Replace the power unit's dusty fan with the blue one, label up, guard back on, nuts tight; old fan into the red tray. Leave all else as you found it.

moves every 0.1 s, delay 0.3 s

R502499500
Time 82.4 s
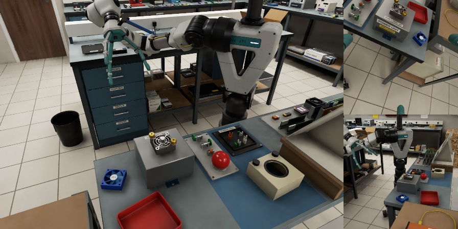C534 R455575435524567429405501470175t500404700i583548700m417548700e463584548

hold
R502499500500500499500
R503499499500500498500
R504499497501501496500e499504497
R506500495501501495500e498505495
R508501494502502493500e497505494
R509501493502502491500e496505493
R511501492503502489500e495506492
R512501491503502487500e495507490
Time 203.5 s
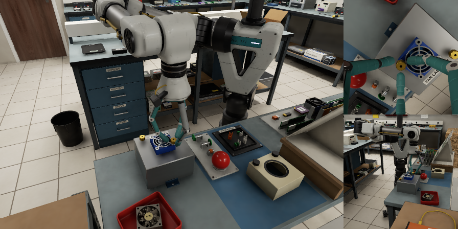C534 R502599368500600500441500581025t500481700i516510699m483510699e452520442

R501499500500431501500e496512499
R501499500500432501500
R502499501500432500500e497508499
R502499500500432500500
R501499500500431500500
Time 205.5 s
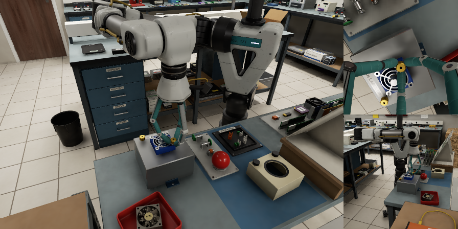C534 R502600368500600500439500421013t500488699i512506699m489508699e450530440

R501499500500569500500
R502498501500568500500
R501499501500568500500e502490503
R501498501500569500500
R502498501500569501500t500512496i484493494m513488494
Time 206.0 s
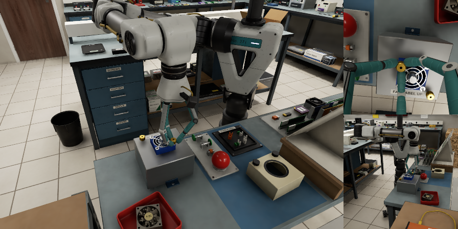C534 R502600368500600500401500513012t500488699i511506699m490508699e451525441

R502499501500569501500t500513495i483492493m515487493
R502499501500569500500e504488502
R502498501500569500500
R502498501500569500500
R502498501500568500500
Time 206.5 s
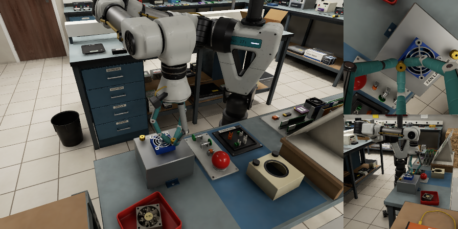C534 R502600368500600500460500592012t500488699i511506699m490507699e452521442

R502498501500568500500e504489502
R502498501500569500500
R502498500500569500500e507485501
R502499500500569500500
R502498500500569500500
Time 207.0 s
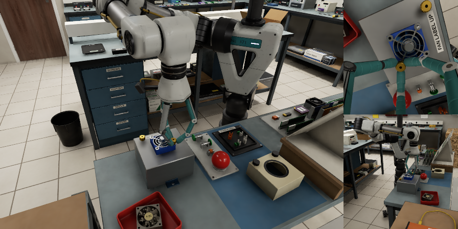C534 R502600368500600500558500581012t500487699i511506699m489506699e454515443

R502498500500569500500
R502498500500569500500e509483502
R502498500500567500500
R501498501500559500500
R501498501500548500500
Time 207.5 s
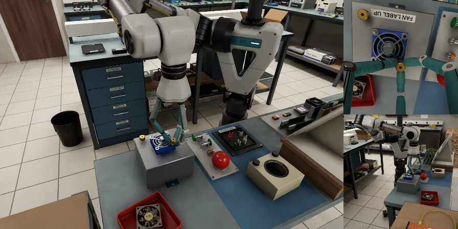C534 R502600368500600500600500491012t500487699i511506699m489506699e457509443

R501499500500531500500t500512497i486494495m513489495
Rt500509498i489495496m510491496
Rm510491495
Rt500510497m511491495
hold
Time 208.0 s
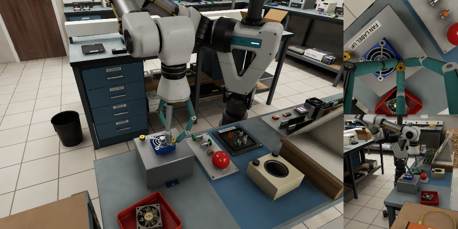C534 R502600368500600500568500426012t500487699i511506699m489506699e461502444

Rt500508498i492496497m508493497
R502498501t500503499i497499499m503498499
R502497501t500499500i501500500m499500500
Rt500499500i501501500m499500500
R501497500500498500500t500498500i501501500m499500500
R501497500500486500500t500498500i502501500m498501500
R501497500500472500500t500495500i504502500m496502500
R501498501500454500500t500496500
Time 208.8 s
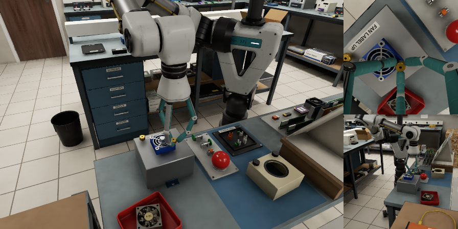C534 R502599368500600500566500425017t500485700i512507699m487507700e461502444

R501498500500442500500
R501499501500435500500e490517499
R502499500500432501500
R502499501500432501500
R502499500500431500500
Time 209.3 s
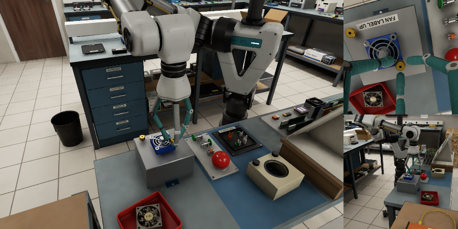C534 R502599368501600500596499473026t500480700i516509699m483509700e458506444

R501499500500432500500e492515500
R501499500500431500500
R502498500499431500500
R502499501500431500500
R501499501500432500500e495514498
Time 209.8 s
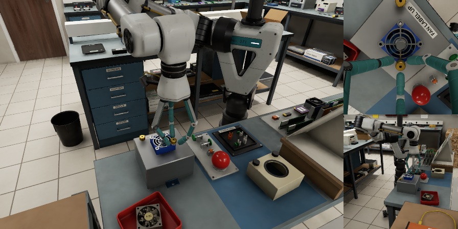C534 R501599368500600500573499568026t500480700i516509699m483509700e455513443

R501499501500432500500
R502499500499431500500
R502499500499431500500
R502499500500431500500e495512500
R502499500500431501500
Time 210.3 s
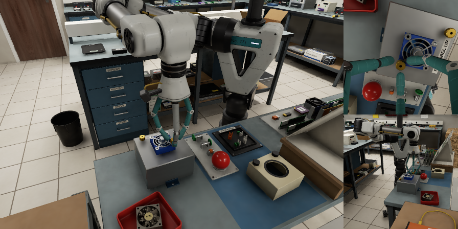C534 R502599368500600500478500598026t500480700i516509699m483509700e453519442

R502499501500431501500
R502499501500432500500e495511501
R501499501500432500500
R501498500500432500500
R501499500500431500500e497511499
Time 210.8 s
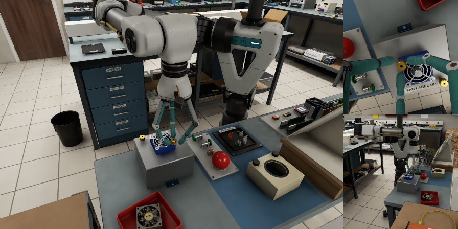C534 R502599368500600500405500531026t500480700i516509699m483509700e451524441

R501499500500431500500
R501499500500431500500
R502499501500431500500e498509499
R502500500500431500500
R501501500500433501500t500504500i498499501m504499500
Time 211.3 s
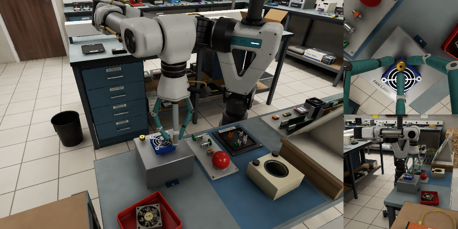C534 R502599368500600500425500434026t500480700i516509699m483509700e450528441

R501502500500441501500t500506500i496498501m505497500
R501501500500454500500t500506500i496498500m505497500
R502501501500483500500t500506500i495497500m505497500e499502501
R502500501500513500500t500501500i495497500m501500500
R502499500500541500500t500502499i498499499m503499499
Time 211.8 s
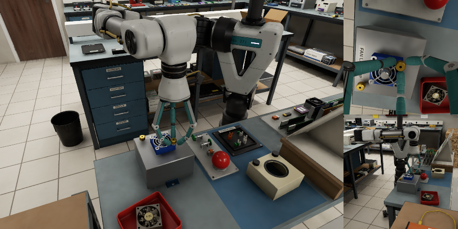C534 R502600368500600500518500402017t500486700i513507700m487507700e450533440

R502500500500557500500t500508497i492496496m510494496
R501499500500566500500t500512496i487494495m515490494e500493503
R501499500500568500500t500512496i487494495m514490494
R501499500500569500500t500513495i485493494m515489493
R501499500500569500500t500514495i483492493m517488492
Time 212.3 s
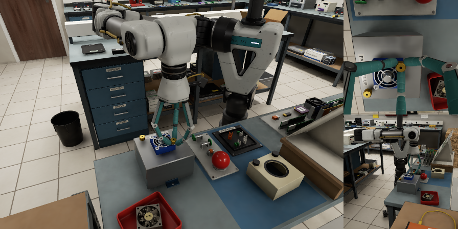C534 R502600368500600500476500403013t500487700i511506699m489507700e450532440

R501499501500569500500i482492493m518487492
R502499501500569500500m517487492
R502498501500568500500e502488504
R501498501500568500500
R501498501500569501500
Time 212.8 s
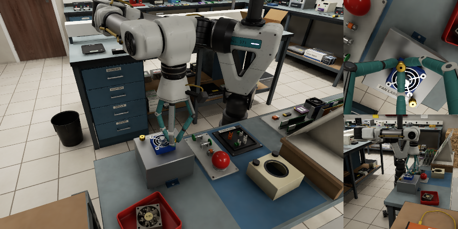C534 R502600368500600500404500472012t500488699i511506699m489507700e450529440

R502499501500569500500t500512496i484493494m514488494e503489502
R502499501500569500500t500514495i482492493m516488493
R502498501500569500500m517487492
R502499501500569500500
R502499501500568500500e503490502
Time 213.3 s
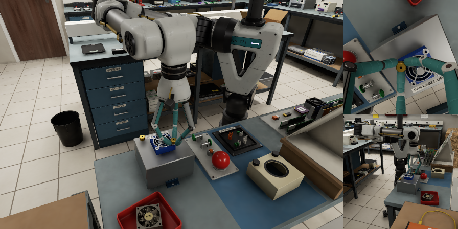C534 R502600368500600500427500568012t500488699i511506699m489506700e451524441

R502499501500568500500
R502498501500569500500
R502499501500569500500e505487502
R502499501500569500500
R502498501500569500500
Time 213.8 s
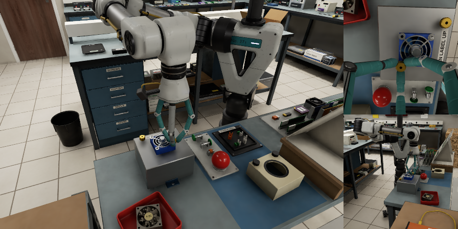C534 R502600368500600500521500598012t500488699i511506699m489506699e453518442

R502498500500569500500e506487501
R502498500500569500500
R502499500500568500500
R502499500500568500500e508484502
R502498500500567500500
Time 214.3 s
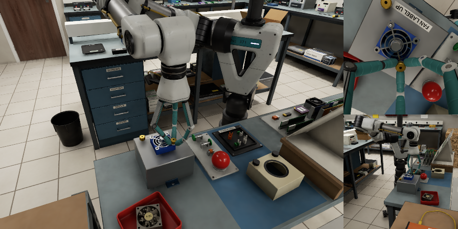C534 R501600368500600500595500532012t500488699i511506699m489506699e455512443

R502498500500560500500
R502499500500549500500
R501498500500531500500
hold
hold
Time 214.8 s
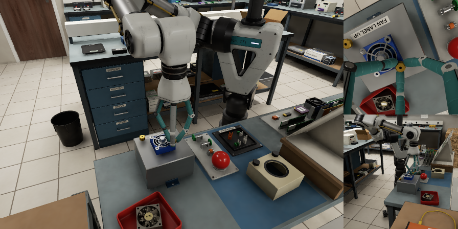C534 R502600368500600500575500434012t500488699i510506699m488506699e460504443

hold
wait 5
R501497500t500507498i491495497m509494497
Rt500501500i500500501m500500501
Rt500499500i501500500m499500500
R501497500500498500500t500498499i501501499m499500499
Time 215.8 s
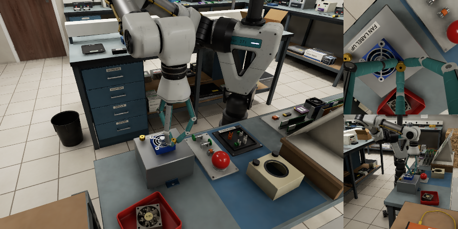C534 R502600368500600500566500425012t500488699i510506699m488506700e460503443

R501497500500486500500t500498499i501501499m498501499
R502497500500472500500t500498500i502501500
R502498501500454500500t500496500i504502500m496503500
R501499501500442500500
R501499500500435500500m499502500e490516500
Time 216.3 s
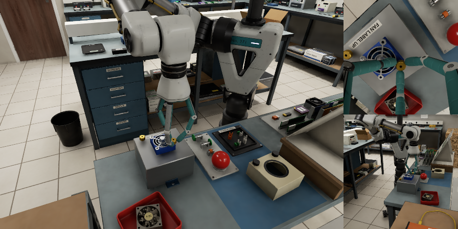C534 R502599368500600500573500432018t500485699i513508699m486507700e460504444

R501499500500433500500
R502498500500432500500
R502499501500431500500
R501499501500431500500e493514500
R501499501500431501500
